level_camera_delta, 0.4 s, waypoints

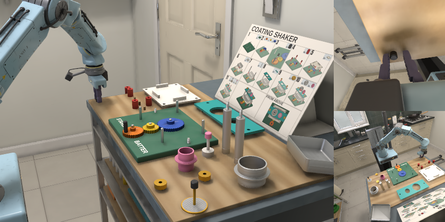R -268 478 1326, 0 100 0, 40 0 -91, 28. Camera 1367, -1 38 93, 100 2 0

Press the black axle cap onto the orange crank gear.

R500502499500500500472
